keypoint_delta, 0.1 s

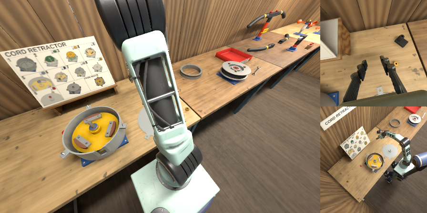R -177 457 642, -24 87 43, 81 -7 58, 49. Base. Camera 1462, 0 77 64, 100 0 0

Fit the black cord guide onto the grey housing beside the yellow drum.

R526516547494489521499490514 B500500500
